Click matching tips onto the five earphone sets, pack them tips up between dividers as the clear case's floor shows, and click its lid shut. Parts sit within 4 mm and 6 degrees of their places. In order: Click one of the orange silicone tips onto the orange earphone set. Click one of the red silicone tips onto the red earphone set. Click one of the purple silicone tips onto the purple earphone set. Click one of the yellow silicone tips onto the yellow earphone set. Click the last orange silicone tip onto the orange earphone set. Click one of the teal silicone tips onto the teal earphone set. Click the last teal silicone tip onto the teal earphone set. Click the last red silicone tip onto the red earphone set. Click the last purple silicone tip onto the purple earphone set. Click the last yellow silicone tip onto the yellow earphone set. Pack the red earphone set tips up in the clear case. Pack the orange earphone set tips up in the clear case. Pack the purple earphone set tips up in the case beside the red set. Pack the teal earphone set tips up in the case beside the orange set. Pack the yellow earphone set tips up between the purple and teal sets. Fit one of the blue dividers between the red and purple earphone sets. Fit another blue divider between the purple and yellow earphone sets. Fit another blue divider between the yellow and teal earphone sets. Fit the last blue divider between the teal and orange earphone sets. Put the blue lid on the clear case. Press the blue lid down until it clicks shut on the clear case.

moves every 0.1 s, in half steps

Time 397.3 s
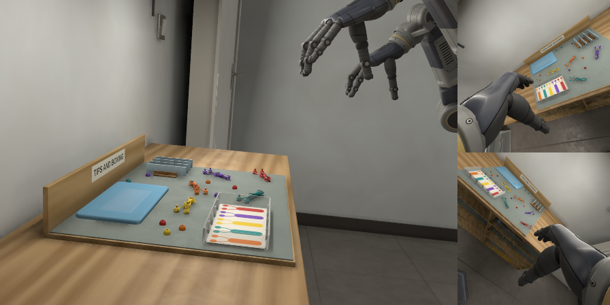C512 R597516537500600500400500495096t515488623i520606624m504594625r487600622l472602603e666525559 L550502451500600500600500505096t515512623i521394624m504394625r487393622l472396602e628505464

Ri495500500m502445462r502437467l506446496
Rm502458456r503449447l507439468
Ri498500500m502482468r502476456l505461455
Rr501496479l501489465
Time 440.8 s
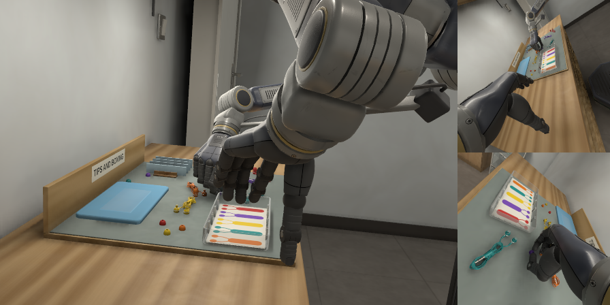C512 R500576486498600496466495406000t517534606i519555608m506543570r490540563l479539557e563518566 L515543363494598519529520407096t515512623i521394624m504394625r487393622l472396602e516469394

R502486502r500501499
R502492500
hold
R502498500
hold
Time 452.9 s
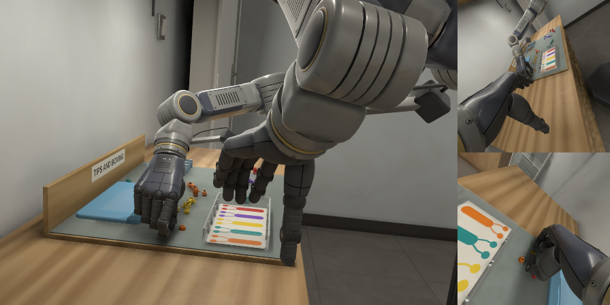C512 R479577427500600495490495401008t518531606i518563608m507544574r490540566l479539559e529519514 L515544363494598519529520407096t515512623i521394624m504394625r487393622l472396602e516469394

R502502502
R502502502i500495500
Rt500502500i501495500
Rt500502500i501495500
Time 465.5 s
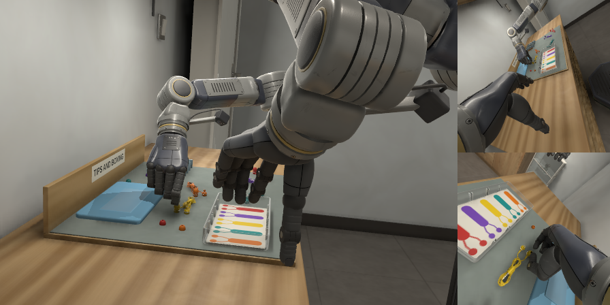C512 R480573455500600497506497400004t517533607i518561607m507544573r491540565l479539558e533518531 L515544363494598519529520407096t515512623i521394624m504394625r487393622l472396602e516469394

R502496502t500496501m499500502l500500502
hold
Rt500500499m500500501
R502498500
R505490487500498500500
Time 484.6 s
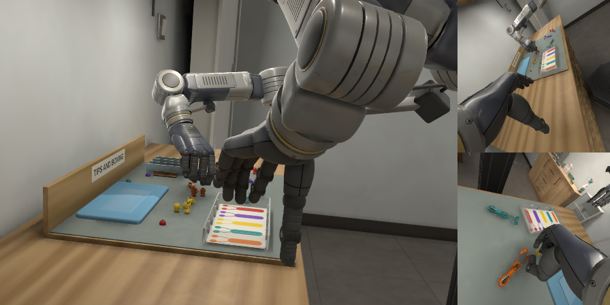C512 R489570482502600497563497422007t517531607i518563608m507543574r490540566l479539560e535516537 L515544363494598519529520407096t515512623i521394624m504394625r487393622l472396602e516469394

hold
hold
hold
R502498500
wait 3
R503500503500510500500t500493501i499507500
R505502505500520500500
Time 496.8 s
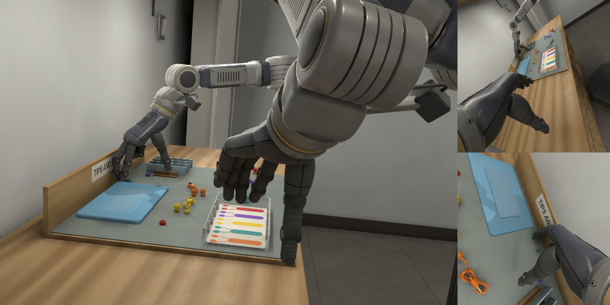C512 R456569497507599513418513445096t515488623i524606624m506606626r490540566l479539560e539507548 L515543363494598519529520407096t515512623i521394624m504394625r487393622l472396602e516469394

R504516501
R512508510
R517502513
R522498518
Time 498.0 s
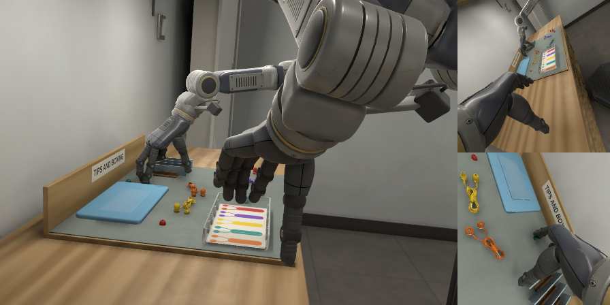C512 R469572508507599513418513445096t515488623i524606624m507606625r490540566l479539560e550508560 L515543363494598519529520407096t515512623i521394624m504394625r487393622l472396602e516469394

R528500523
R528500523
R525498519
R512488508
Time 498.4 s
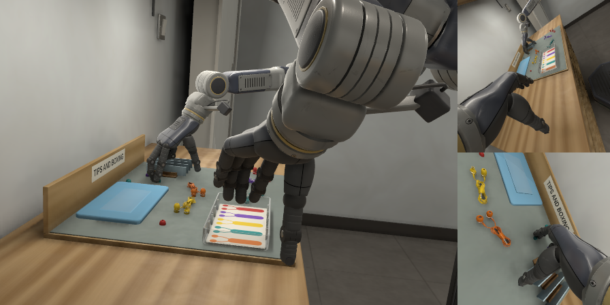C512 R474572513507599513418513445096t515488623i524606624m507606625r490540566l479539560e556509564 L515543363494598519529520407096t515512623i521394624m504394625r487393622l472396602e516469394

R497480497
R492474492
R494474493e489482496
R500482498
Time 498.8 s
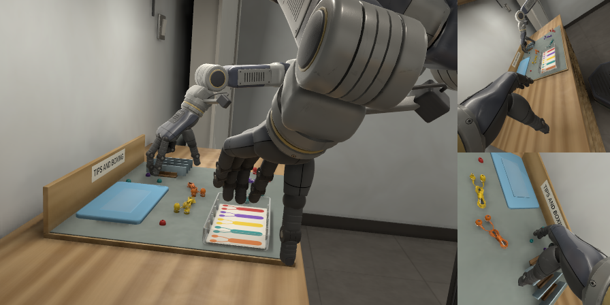C512 R473567512507599513418513445096t515488623i524606624m507606625r490540566l479539560e555506564 L515544363494598519529520407096t515512623i521394624m504394625r487393622l472396602e516469394

hold
hold
hold
hold
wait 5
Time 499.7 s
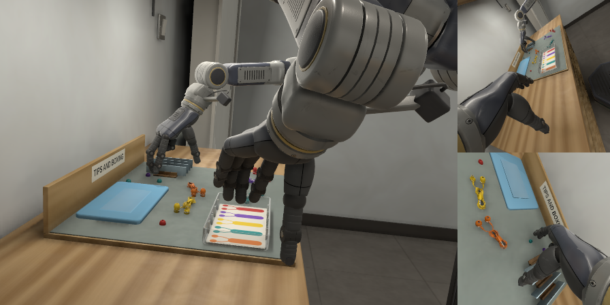C512 R473566512507599513418513445096t515488623i524606624m507606625r490540566l479539560e555505564 L515543363494598519529520407096t515512623i521394624m504394625r487393622l472396602e516469394

R493494489500510500500
R483488479500520502500
R477486470498534502500
R477488468498544500500
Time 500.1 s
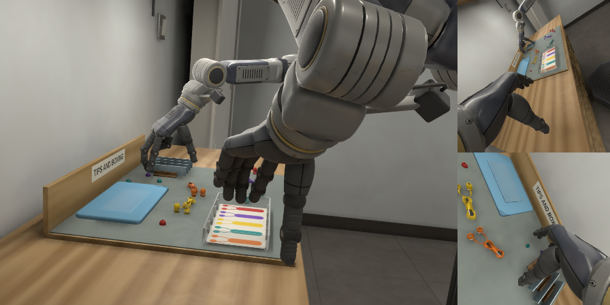C512 R470564508508599511410512458096t515488623i524606624m507606625r490540566l479539560e551504561 L515543363494598519529520407096t515512623i521394624m504394625r487393622l472396602e516469394

R480492474498550500500e465482471
R485496481498554502500
R488498482500556500500
R488498482500556500500
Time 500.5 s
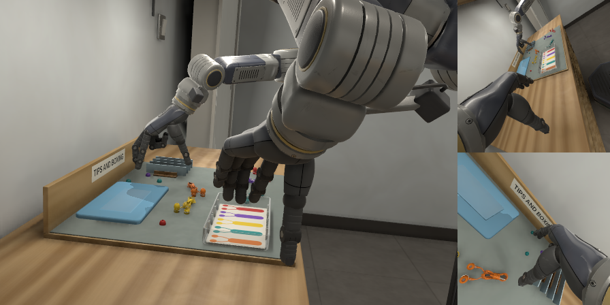C512 R466564503512599507401512496096t515488623i524606624m507606625r490540566l479539560e543501555 L515543363494598519529520407096t515512623i521394624m504394625r487393622l472396602e516469394

R486500483500554500500e461496453
R483504481500550498500e460496448
R481508478502542498500e461498443
R482512473502532498500
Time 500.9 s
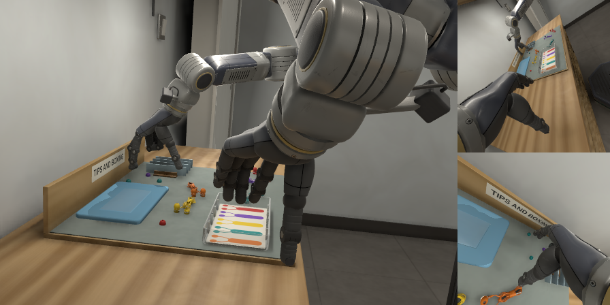C512 R462564498514599502406513533096t515488623i524606624m507606625r490540566l479539560e535500544 L515544363494598519529520407096t515512623i521394624m504394625r487393622l472396602e516469394

R485512479500522500500
R491510486500514500500
R496504493500508500500
R500500498
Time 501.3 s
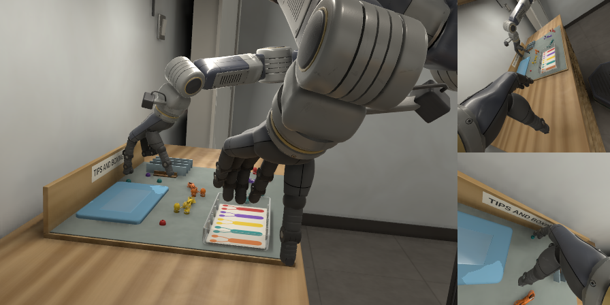C512 R459567494515599501411513544096t515488623i524606624m507606625r490540566l479539560e532502537 L515544363494598519529520407096t515512623i521394624m504394625r487393622l472396602e516469394

hold
hold
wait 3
R495512503
R489524505
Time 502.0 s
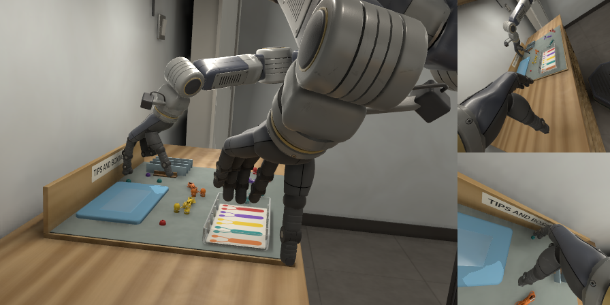C512 R458568495515599501411513544096t515488623i524606624m507606625r490540566l479539560e531502537 L515543363494598519529520407096t515512623i521394624m504394625r487393622l472396602e516469394

R495524503
R506514499
R516506496
R523502495
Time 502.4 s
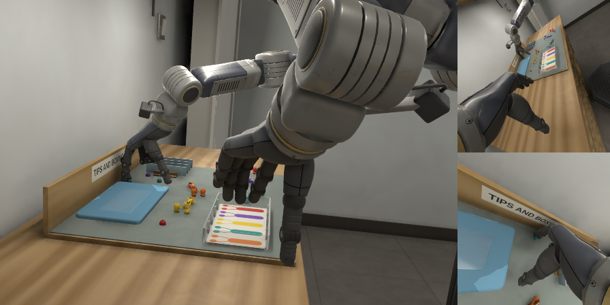C512 R458571494515599501411513544096t515488623i524606624m507606625r490540566l479539560e532504537 L515544363494598519529520407096t515512623i521394624m504394625r487393622l472396602e516469394

R529500491m499500500
R534500488e504496509
R537500490
R533498491
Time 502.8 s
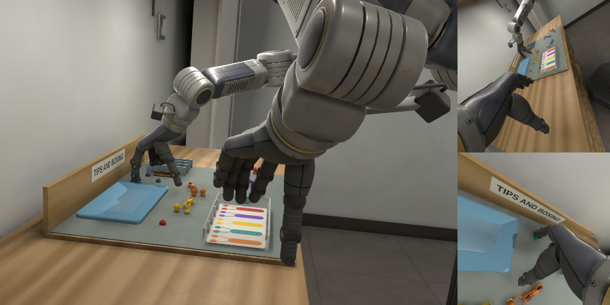C512 R465572492514599501411513544096t515488623i524606624m506607625r490540566l479539560e533504539 L515544363494598519529520407096t515512623i521394624m504394625r487393622l472396602e516469394

R516490496
R498482502
R493474504
R496472501
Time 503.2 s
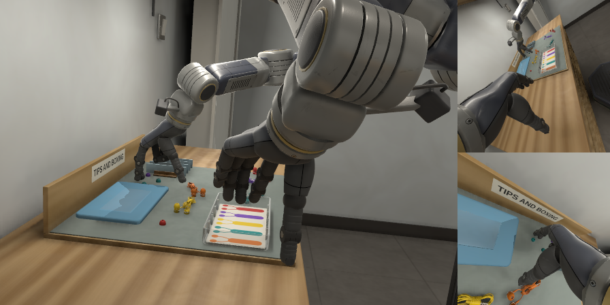C512 R466568492515599501411513544096t515488623i524606624m506607625r490540566l479539560e533503540 L515544363494598519529520407096t515512623i521394624m504394625r487393622l472396602e516469394

R498480502
hold
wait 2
R502500500
hold
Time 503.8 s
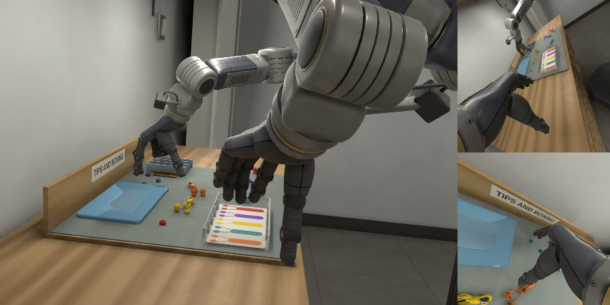C512 R466566492515599501411513544096t515488623i524606624m506607625r490540566l479539560e533502540 L515544363494598519529520407096t515512623i521394624m504394625r487393622l472396602e516469394

hold
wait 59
R518494500498490500500t500506502i500498501m500497500
R537490500496476501500t500516502i500489501m500489500e520494536
R557488499495460503500t500516501i500489501m500488500e535494556
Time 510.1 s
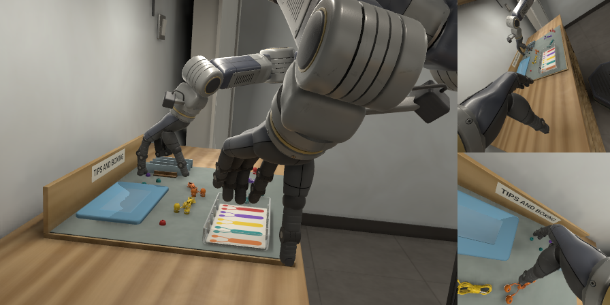C512 R469565492515599501408513536093t515494625i523602625m506603625r490540566l479539560e535501544 L515544363494598519529520407096t515512623i521394624m504394625r487393622l472396602e516469394

R569492499493448504500i500488500m500488500e548496567
R559494499492440502500t500508499i500489500m500488500
R543496499490438502500t500513500i500489500m500488500
R533498499490438502500t500515500i500489500m501488500
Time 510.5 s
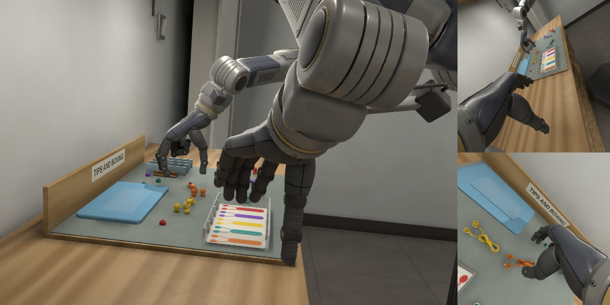C512 R481564491512599501401512493062t515509624i523586626m506586625r490540566l479539560e546502558 L515543363494598519529520407096t515512623i521394624m504394625r487393622l472396602e516469394

R531498499493438504500t500513500i500489500m501488500e541504536
R531498499493436504500t500510500i500488500m500488500
R531498499493436504500t500508500i500488500m500488500
R531500499493436504500t500506499i500496499m500496499r500500499l500500499
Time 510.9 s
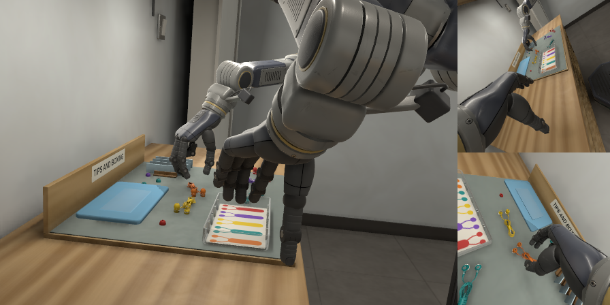C512 R488564491510600501415509448033t515524624i523571626m506571625r490540566l479539560e555504565 L515543363494598519529520407096t515512623i521394624m504394625r487393622l472396602e516469394

R531500499495436503500t499500500i500497500m500497500r499500500
R531500499497436503500t500505499i500496499m500496499
R531498499495436503500t502516496i499489498m499491498r500500498l500500498
R531500499495436503500t501503500i500498500m500498500r501500500l501500500e501524494
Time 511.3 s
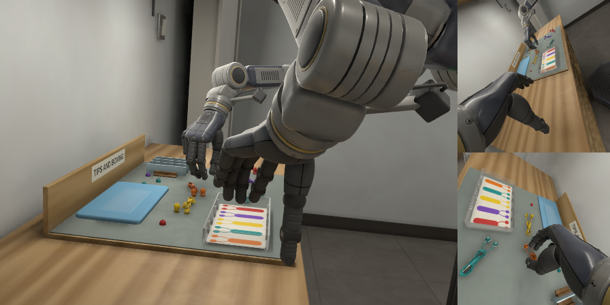C512 R494564491507600500449504414019t515531623i523565625m506565624r490540565l478539559e559510566 L515543363494598519529520407096t515512623i521394624m504394625r487393622l472396602e516469394

R531500499497436503500t500495501i500502501m500502501r500500501e492516490
R531500499497436503500i501505501l500500501e484512485
R533500499497436503500l500500501e482510484
R531500499497436505500e475504481
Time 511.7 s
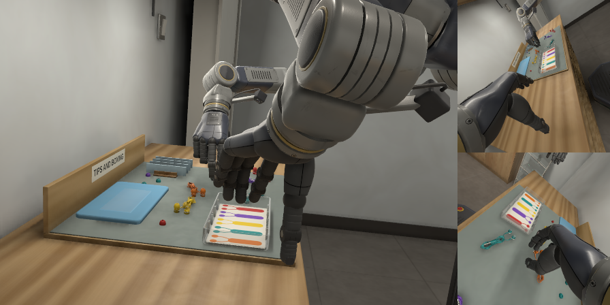C512 R501564490505600500495500400025t515526624i524567625m506567625r490540566l479539559e557513564 L515543363494598519529520407096t515512623i521394624m504394625r487393622l472396602e516469394

R531500499499436504500
R531500499499436504500
R533500499498436502500
R540504497498438502500e475498479
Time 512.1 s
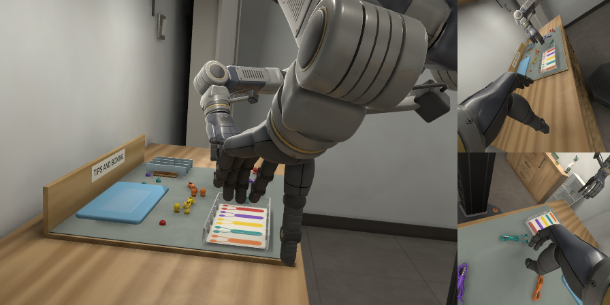C512 R507564490502600500543499410026t515526624i524567625m506567625r490540566l479539560e551513559 L515543363494598519529520407096t515512623i521394624m504394625r487393622l472396602e516469394

R549508497498442502500e482496486
R555514498500450502500e492500494
R557518497500458502500e500504498
R545514498500470502500
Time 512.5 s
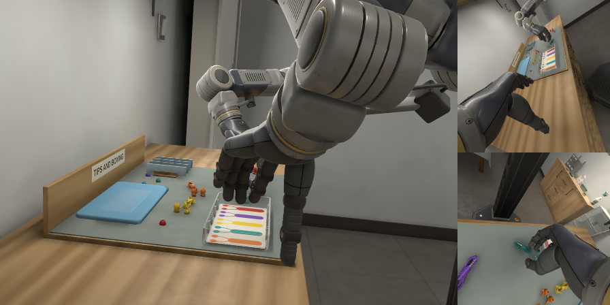C512 R518567489500600500574500433026t515526624i524567625m506567625r490540566l479539560e549513558 L515544363494598519529520407096t515512623i521394624m504394625r487393622l472396602e516469394

R529508500500482502500
R516504500500492500500
hold
R502500500
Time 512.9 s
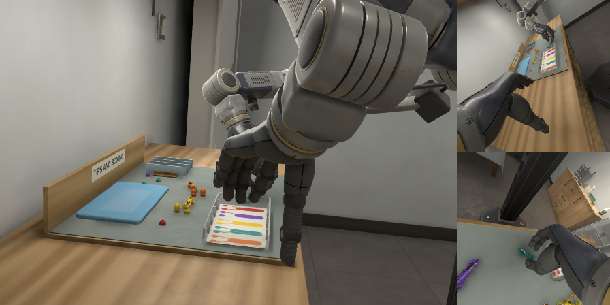C512 R522569489500600500580500440026t515526624i524567625m506567625r490540566l479539560e550514558 L515543363494598519529520407096t515512623i521394624m504394625r487393622l472396602e516469394

hold
hold
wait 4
R502508502t500505500i500496500m500495500
R504516501
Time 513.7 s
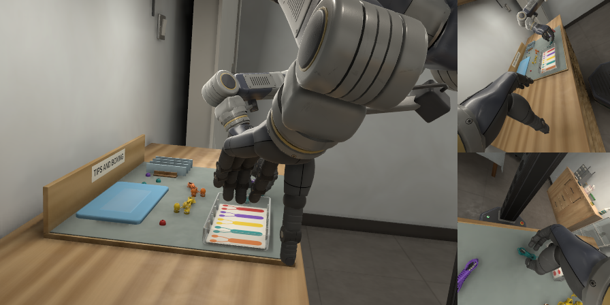C512 R522570489500600500580500439022t515528624i524565625m506565625r490540566l479539560e550515558 L515543363494598519529520407096t515512623i521394624m504394625r487393622l472396602e516469394

R504518501i500496500m500495500
R502516500t500504500i500496500m500495500
R502510500i500496500m500495500
R502504500t500503500i500496500m500495500
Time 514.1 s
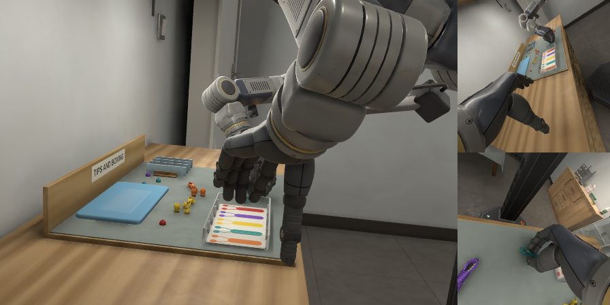C512 R522573489500600500580500439012t515532624i524560625m506559626r490540566l479539560e550516557 L515543363494598519529520407096t515512623i521394624m504394625r487393622l472396602e516469394

Rt500504500i500495500m500495500
Rt500499500i500495500m500499500
Rt500503499i499499500m500498499
R500500502t501509497i499498498m500496497r500500498l500500498
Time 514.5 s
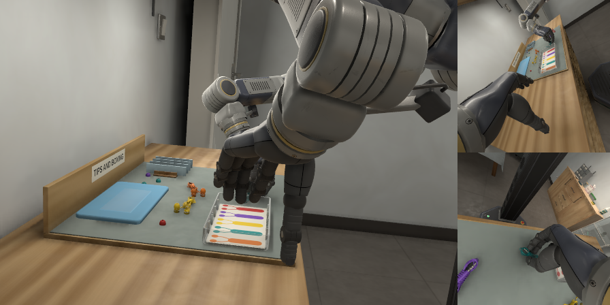C512 R522573489500600500580500439011t515532624i524558626m506557626r490540566l479539560e550517557 L515543363494598519529520407096t515512623i521394624m504394625r487393622l472396602e516469394

Rt501516495i499496498m499494497r500500497
Ri499495498l501500497
R502494500i499494498m499494497r500500497
R502488500m500493497r500500497l501501497
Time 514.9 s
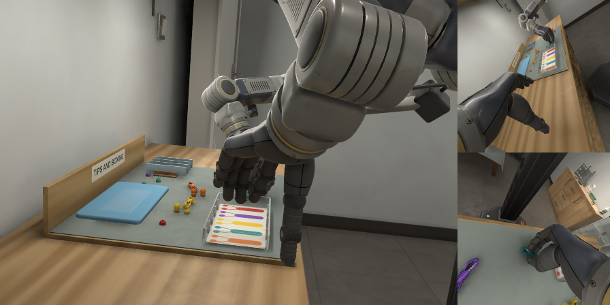C512 R522572489500600500580500439009t515534624i523559625m506557625r490540563l479539557e550516557 L515543363494598519529520407096t515512623i521394624m504394625r487393622l472396602e516469394

R502482500
R502478502r500500497l500500498
R502486502l500500498e497486503
R502494500r500501497l500500498e496490501
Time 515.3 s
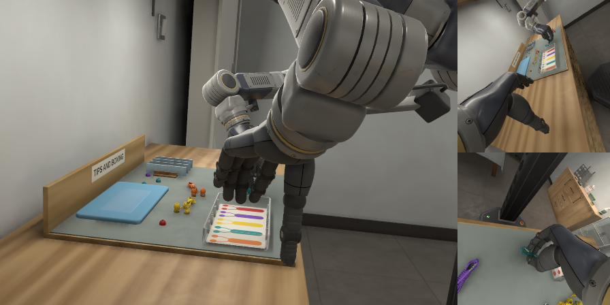C512 R522569490500600500579500439008t515534624i524558625m506557625r490540559l479540554e550514558 L515544363494598519529520407096t515512623i521394624m504394625r487393622l472396602e516469394

hold
Rr500501498l500501498
R502500502
R505496505500506500500
R507494513500516500500r500501499l500501499
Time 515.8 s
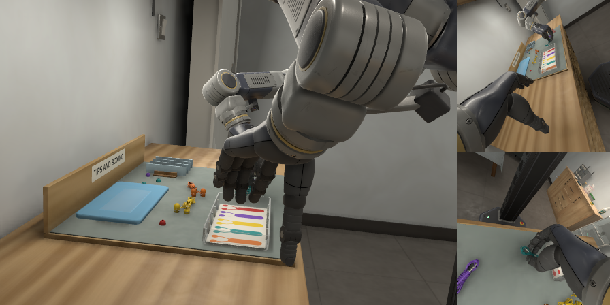C512 R522569490500600500579500438008t515534624i524558625m506557625r490541557l478541552e551514558 L515544363494598519529520407096t515512623i521394624m504394625r487393622l472396602e516469394

R509500523500530500500
R513506530500542500500
R514508534500548500500r500502499e566512540
R513510532500546500500e568510536
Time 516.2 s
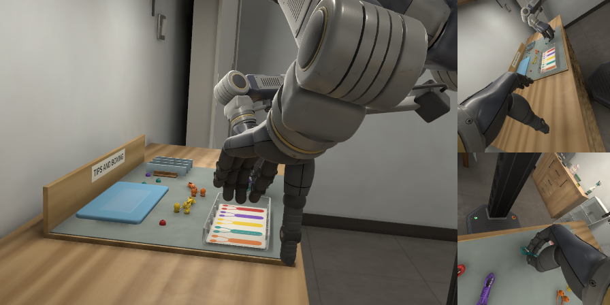C512 R525570496500600500557500418008t515534624i524558625m506557625r490542556l478542551e562517566 L515543363494598519529520407096t515512623i521394624m504394625r487393622l472396602e516469394

R512508526500538500500e559512526
R509506521500530500500e547508518
R505510513500520502500e531506511
R504512507500510502500
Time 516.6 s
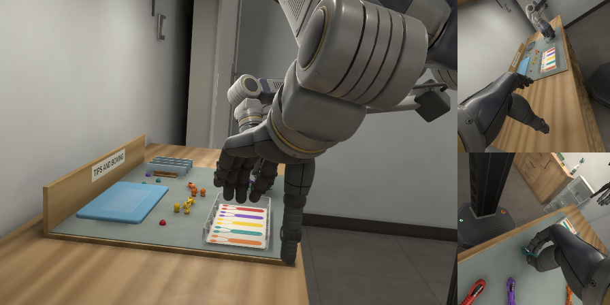C512 R526572500500600500537500407008t515534624i524558625m506557625r490543556l478542551e573518570 L515543363494598519529520407096t515512623i521394624m504394625r487393622l472396602e516469394

R503508503500504500500
hold
hold
hold
Rt500507498i500497499m500497498
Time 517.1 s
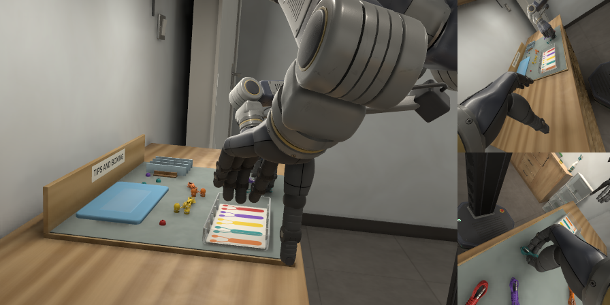C512 R526573501500600500535500406008t515534624i524558625m506557625r490543556l478542551e574519571 L515543363494598519529520407096t515512623i521394624m504394625r487393622l472396602e516469394

Rt499500500i500499500m500499500
Rt500498500i500502500m500501500
Rt500497500i500503500m500503500
Rt500497500i500504500m500504500
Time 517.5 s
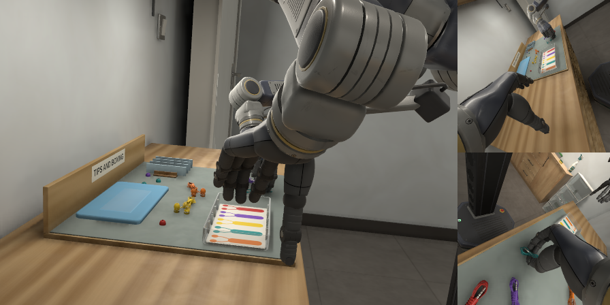C512 R526573501500600500535500406013t515532624i524560625m507559625r490543556l478542551e574519571 L515543363494598519529520407096t515512623i521394624m504394625r487393622l472396602e516469394

Rt500497500i500504500m500504500
Rt500498500i500503500m500505500r500499502l500499501
Ri500502500r500498506l501498505
Rr500498504l500498504
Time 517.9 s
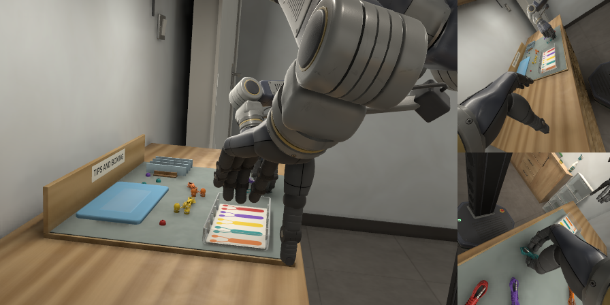C512 R526573501500600500535500406020t515529624i524564625m507564625r490542558l478541552e574519571 L515543363494598519529520407096t515512623i521394624m504394625r487393622l472396602e516469394

Ri500501500r500499507l501498504
Rt500499500r500499505l501499504
Rr500499505l501500504
hold
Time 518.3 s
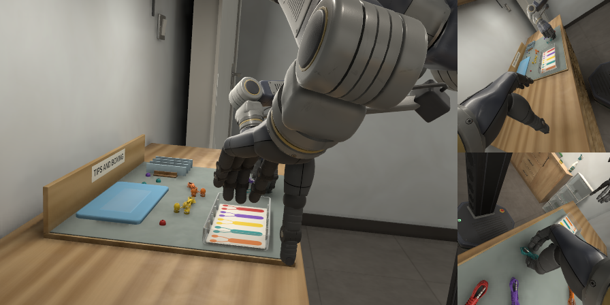C512 R526573501500600500535500406021t515528624i524565625m507565625r490540565l479539558e574519571 L515543363494598519529520407096t515512623i521394624m504394625r487393622l472396602e516469394

hold
R502496500l500500501
R502488500
R502480500
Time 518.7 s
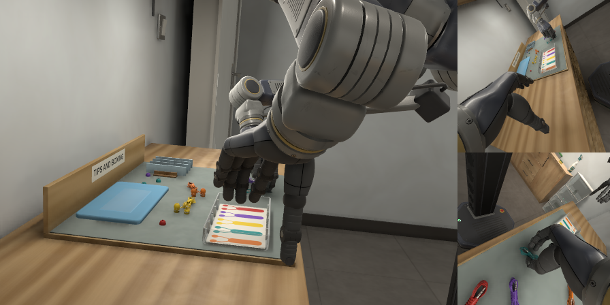C512 R526572501500600500535500406022t515528624i524565625m507565625r490540566l479539560e574519571 L515543363494598519529520407096t515512623i521394624m504394625r487393622l472396602e516469394

R502474500
R502478500
hold
R502496500
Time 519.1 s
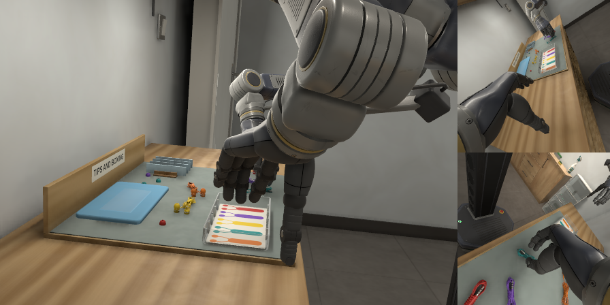C512 R526568501500600500535500406022t515528624i524565625m507565625r490540566l479539560e573517571 L515543363494598519529520407096t515512623i521394624m504394625r487393622l472396602e516469394

hold
hold
R502490500
R502480500
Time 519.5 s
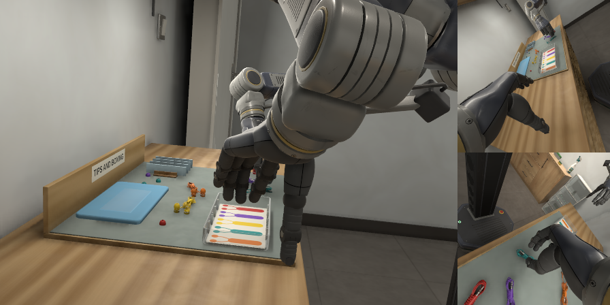C512 R526566501500600500535500406022t515528624i524565625m507565625r490540566l479539560e573517571 L515543363494598519529520407096t515512623i521394624m504394625r487393622l472396602e516469394

R502478500
R502482502
Re496490501
hold
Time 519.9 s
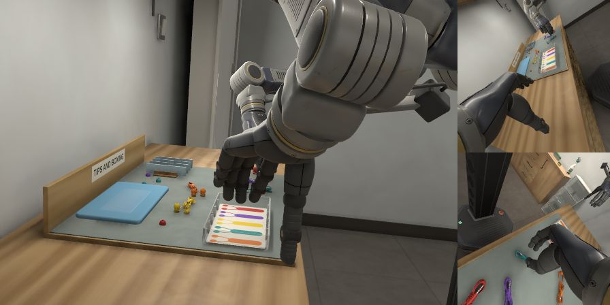C512 R526564501500600500535500406022t515528624i524565625m507565625r490540566l479539560e573515572 L515543363494598519529520407096t515512623i521394624m504394625r487393622l472396602e516469394

hold
hold
Rt500499501i500502501
Rt500490502i499512503m499492494
R502498500t500477502i496526502m498481477
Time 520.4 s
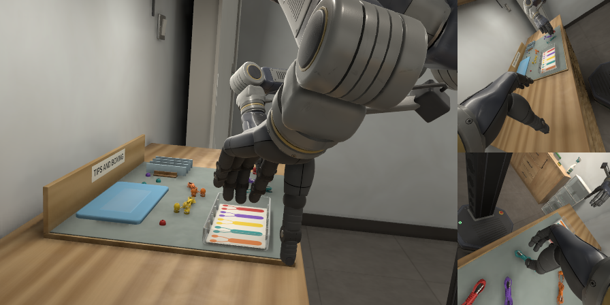C512 R526564501500600500535500406028t515523626i523573627m506560622r490540566l479539560e573515572 L515543363494598519529520407096t515512623i521394624m504394625r487393622l472396602e516469394

Rt501469500i493533499m499480461
Rt501470497i494528496m499489463
Rt500480497i495516496m501497474
hold
